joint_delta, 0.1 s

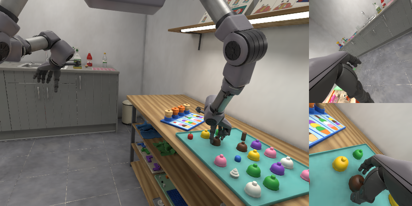R joints -46 21 82 -45 -32 115, 97 -480 813, 1 0 -100, 50 -86 0, 64, tips 15 8 124, 24 87 126, 5 86 126, -11 40 66, -27 38 59. L joints -30 23 132 157 76 -125, 312 333 1008, 9 22 -97, -76 -61 -21, 96, tips 15 12 123, 26 -105 124, 5 -106 125, -16 -106 122, -40 -102 103. Torso joints 662. Base. Camera -678 14 1211, 94 -20 -27, -19 -98 8

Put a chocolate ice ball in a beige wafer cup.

R514493474485509514481t500511500i499490500m500489500r500500500l500500500 L500501500501500500500 B500500500
